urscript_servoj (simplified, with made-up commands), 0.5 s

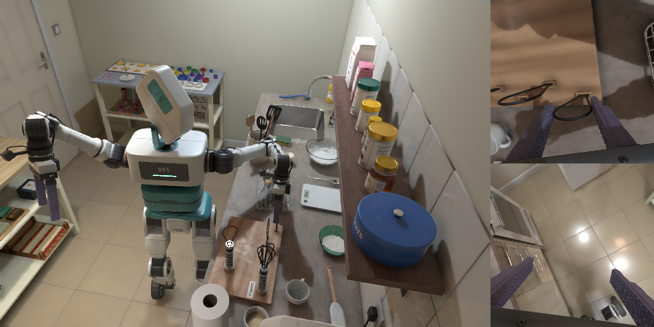R joints 154 39 -120 79 -58 97 -103, 487 -280 409, 34 0 -94, -66 -71 -25, 128. L joints 106 141 -81 136 97 -94 -105, 186 493 108, 31 -1 -95, -93 19 -31, 61. Torso joints 385. Base. Camera 1213 342 1193, -79 0 -61, -3 100 4
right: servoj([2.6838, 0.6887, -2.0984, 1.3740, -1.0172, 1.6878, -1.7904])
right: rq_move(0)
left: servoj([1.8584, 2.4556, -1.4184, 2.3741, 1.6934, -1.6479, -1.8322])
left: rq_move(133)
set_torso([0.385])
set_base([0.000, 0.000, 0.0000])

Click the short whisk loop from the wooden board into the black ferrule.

right: servoj([2.6832, 0.6881, -2.0985, 1.3726, -1.0172, 1.6880, -1.7912])
left: servoj([1.8380, 2.3844, -1.2634, 2.3357, 1.7991, -1.7419, -1.7799])
left: rq_move(163)
set_base([0.000, 0.000, 0.0003])
